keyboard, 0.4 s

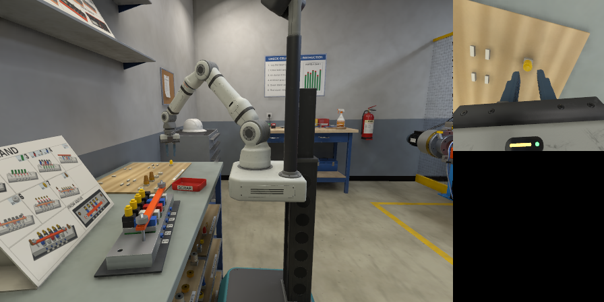R -339 267 1411, 0 100 0, 97 0 24, 28. Base. Camera 347, 0 18 98, 100 2 0

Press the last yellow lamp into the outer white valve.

> a2 f35 w3
